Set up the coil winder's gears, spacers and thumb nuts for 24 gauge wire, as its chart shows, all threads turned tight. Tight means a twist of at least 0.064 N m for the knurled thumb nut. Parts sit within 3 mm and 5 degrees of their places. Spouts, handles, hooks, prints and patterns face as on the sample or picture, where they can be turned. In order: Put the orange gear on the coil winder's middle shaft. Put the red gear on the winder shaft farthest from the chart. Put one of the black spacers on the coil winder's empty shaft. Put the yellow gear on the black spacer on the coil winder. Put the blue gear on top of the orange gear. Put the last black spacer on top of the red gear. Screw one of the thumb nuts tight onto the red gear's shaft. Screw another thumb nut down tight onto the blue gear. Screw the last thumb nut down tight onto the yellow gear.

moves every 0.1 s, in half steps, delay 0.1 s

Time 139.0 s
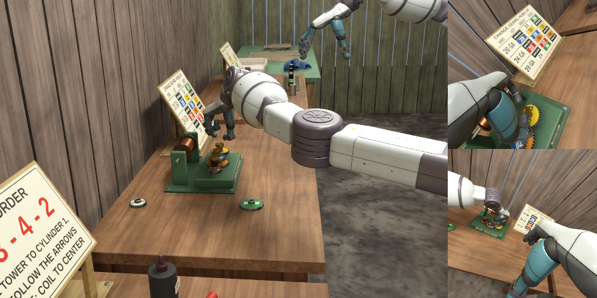C520 R585564646500600501406499534119t521486652i530630654m506630655e717549647 L493630633500600500577500437023t526472633i526413635m509445582e551589508

L554436493500470500500i499495500m500500508e503450491
L568448488500466500500m500500507e502458493
L574462488499462498500t499500500m500501506e508460497
L572470489499462498500
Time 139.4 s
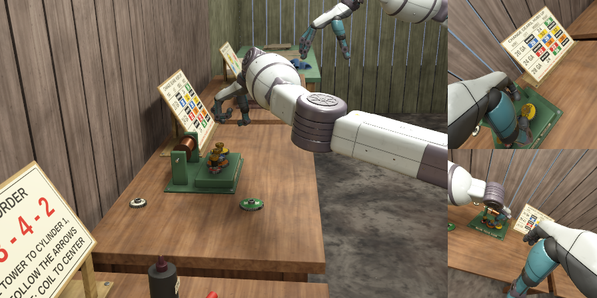C520 R585564646500600501406499534119t521486652i530630654m506630655e717549647 L506619631500600501590501457028t525476634i525408635m509445591e552580506

L565476491497464499500
L552484491497468499500
L536488494497474499500
L522492497497480499500
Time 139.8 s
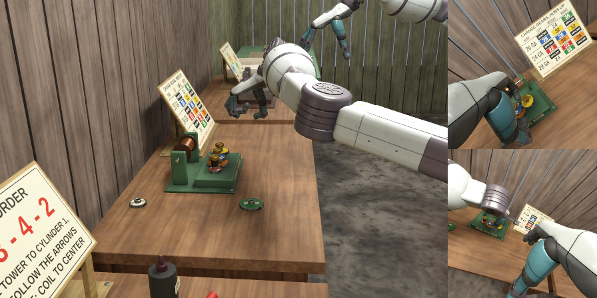C520 R585564646500600501406499534119t521486652i530630654m506630655e717549647 L517614629500600501598500479028t524475633i525408635m509446592e554575509

L510498499499488498500
L504500501
hold
L500500500498500501500
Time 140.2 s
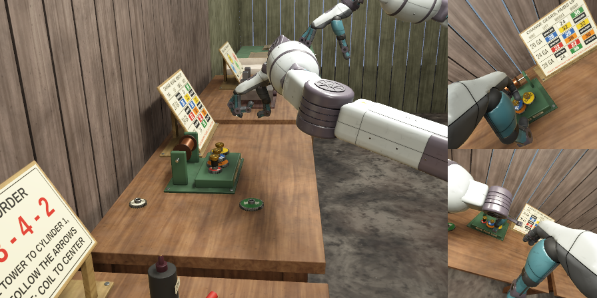C520 R585564646500600501406499534119t521486652i530630654m506630655e717549647 L519614629500600501599500485028t524475633i525408635m509446592e556574510

hold
hold
hold
hold
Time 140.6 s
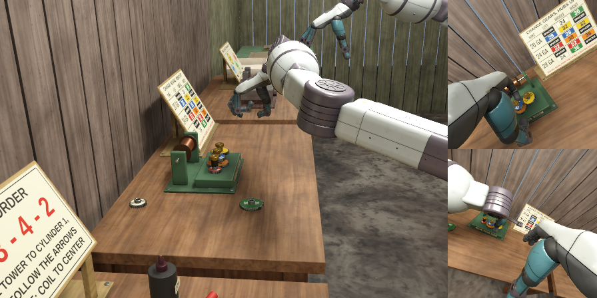C520 R585564646500600501406499534119t521486652i530630654m506630655e717549647 L519614629500600500599500485028t524475633i525408635m509446592e556574511

hold
hold
hold
hold
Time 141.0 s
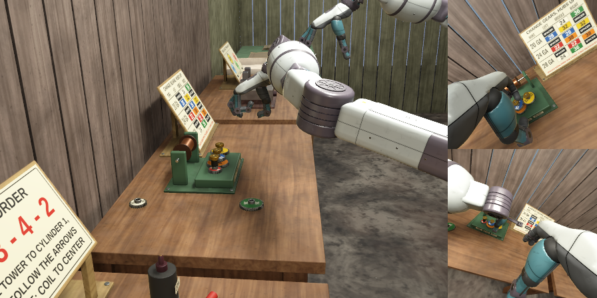C520 R585564646500600501406499534119t521486652i530630654m506630655e717549647 L519614629500600500599500485028t524475633i525408635m509446592e556574511

hold
hold
hold
hold
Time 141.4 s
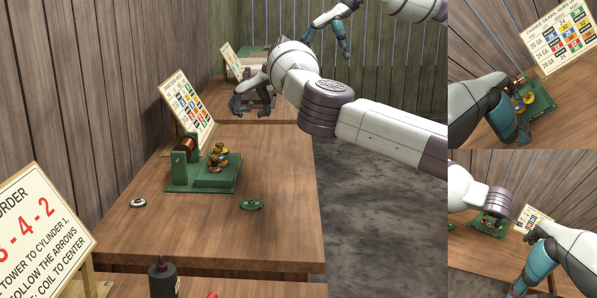C520 R585564646500600501406499534119t521486652i530630654m506630655e717549647 L519614629500600500599500485028t524475633i525408635m509446592e556574511

done
